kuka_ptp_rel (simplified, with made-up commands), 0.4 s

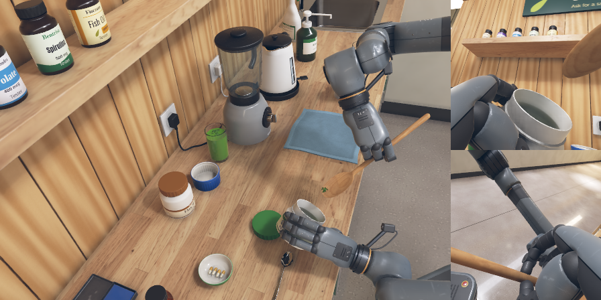R joints 25 67 -16 127 106 -84 -11, 415 -166 1133, -35 2 -94, 31 95 -9, 0, tips 17 34 107, 25 54 109, 6 45 63, -14 42 56. L joints 42 14 -57 49 -143 -36 -129, 626 -158 1005, 34 -90 -26, -69 -6 -72, 86, tips 17 11 122, 28 -92 126, 6 -93 126, -17 -91 121. Torso joints 783. Camera 905 314 1721, -19 -74 -65, -93 34 -11

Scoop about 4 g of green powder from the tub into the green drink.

R: PTP_REL {A1 7.54, A2 -6.04, A3 -7.16, A4 -12.01, A5 -0.37, A6 -4.93, A7 -2.16}
R: GRIP(0.1)
L: PTP_REL {A1 -0.20, A2 0.15, A3 0.07, A4 0.50, A5 0.09, A6 0.17, A7 -0.32}
L: GRIP(71.6)
